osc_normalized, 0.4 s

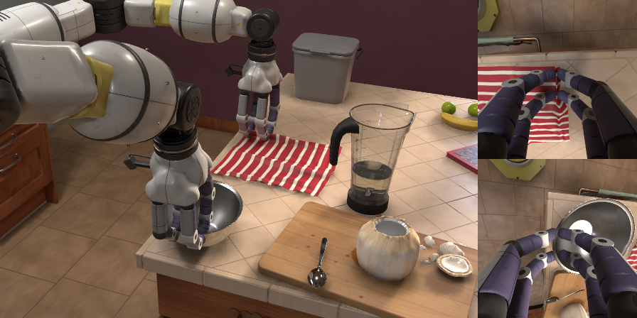R 642 25 77, 5 20 -98, 26 94 21, 0, tips 30 -10 231, 29 14 232, -29 15 233, -29 -8 231. L 822 638 25, 0 -1 -100, 41 91 -1, 1, tips 30 10 236, 29 -16 235, -29 -14 235, -29 12 236. Camera 722 -990 816, 2 88 -48, 100 -1 2

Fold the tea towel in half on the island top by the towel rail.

[0.000, 0.000, 0.000, 0.000, 0.000, 0.000, 1.00, 0.000, 0.000, 0.000, 0.000, 0.000, 0.000, 0.000, 0.000, 0.000, 0.000, 0.000, 0.006, -0.007, -0.026, 0.046, 0.009, -0.001, -0.001, 1.00, 0.000, -0.034, -0.015, 0.000, 0.040, -0.016, 0.000, 0.044, -0.018, 0.000, -0.045, -0.021]
